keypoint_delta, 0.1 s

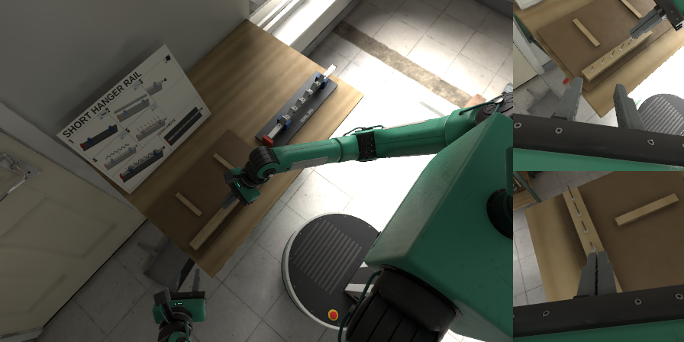R -95 929 228, -57 71 -41, -59 0 81, 1. L -174 808 13, -4 68 73, 100 0 5, 40. Base. Camera 1006, 0 94 35, 100 0 0

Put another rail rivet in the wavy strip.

R504462506498500503504500496 L500500500 B500500500
